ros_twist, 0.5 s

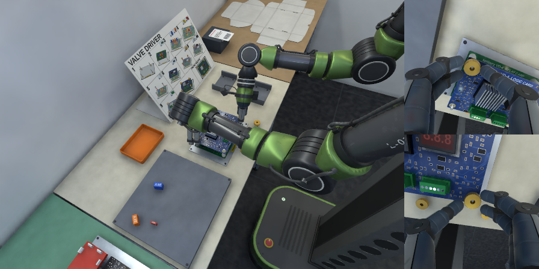R 453 -74 57, 0 -1 -100, 28 -96 1, 23, tips 0 -20 145, 12 21 147, -12 19 146. L 565 86 55, -1 2 -100, 30 -95 -2, 23, tips 0 21 145, 12 -19 146, -12 -19 147. Base. Camera 283 507 766, 30 -50 -81, -88 -46 -5

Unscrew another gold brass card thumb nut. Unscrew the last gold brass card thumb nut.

right_twist: {linear: {x: 0.004, y: -0.003, z: -0.009}, angular: {x: 0.01, y: 0.00, z: -1.95}}
right_gripper: {position: 0.025}
right_thumb: {thumb_x: 0.000, thumb_y: -0.002, thumb_z: 0.000}
right_index: {index_x: 0.000, index_y: 0.000, index_z: 0.000}
right_middle: {middle_x: 0.000, middle_y: 0.000, middle_z: 0.000}
left_twist: {linear: {x: -0.002, y: 0.000, z: -0.009}, angular: {x: 0.00, y: 0.00, z: -1.95}}
left_gripper: {position: 0.026}
left_thumb: {thumb_x: 0.000, thumb_y: 0.002, thumb_z: 0.000}
left_index: {index_x: 0.000, index_y: -0.002, index_z: 0.000}
left_middle: {middle_x: 0.000, middle_y: -0.005, middle_z: 0.000}
cmd_vel: {linear: {x: 0.000, y: 0.000}, angular: {z: 0.000}}
